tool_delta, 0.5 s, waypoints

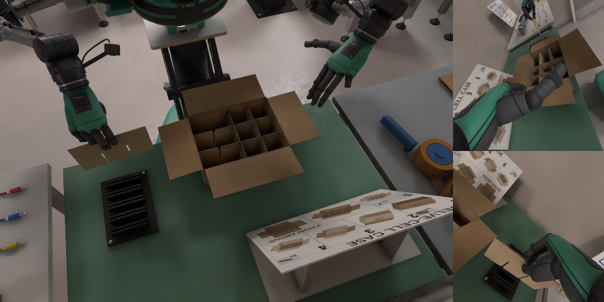R -286 585 391, 2 100 -5, 42 -6 -91, 0, tips 15 40 125, 24 54 125, 6 53 126, -10 41 58, -21 41 52. L 269 594 570, -1 100 1, 74 0 68, 66, tips 115 -41 51, 23 -120 117, 4 -123 122, -14 -121 116, -17 -40 55. Base. Camera 812, -1 85 52, 100 1 0

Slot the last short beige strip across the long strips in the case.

R587510500500503459500t501513496i499495498m500493496r500502498l500500499 L500500500500500500501t500500500i500500500m500500500r500500500l500500500 B500500500
